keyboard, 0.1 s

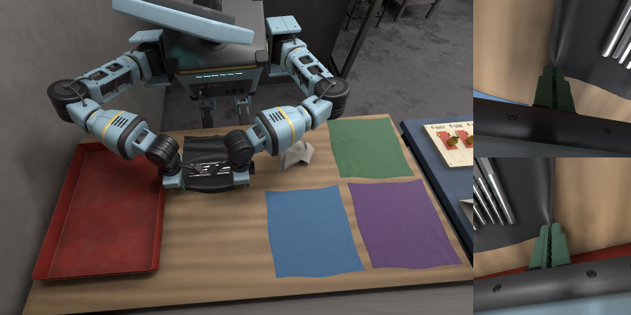R -222 722 310, 1 100 -9, 8 -9 -99, 3. L -13 720 317, 1 100 -9, -9 9 99, 3. Base. Camera 1597, -3 86 51, 100 4 0

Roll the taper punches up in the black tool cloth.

R> a1 r5 w6 k3 z2 L> a1 r7 w7 k3 z2
